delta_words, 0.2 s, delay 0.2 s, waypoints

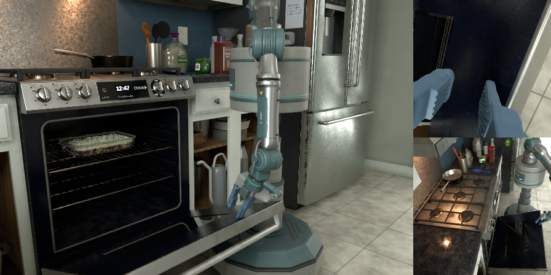R 114 528 1179, -31 89 32, 62 45 -64, 34. Camera 704, 0 21 98, 100 1 0

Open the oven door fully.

R right 4 down 12 near 4 tipnear 1 tipright 1
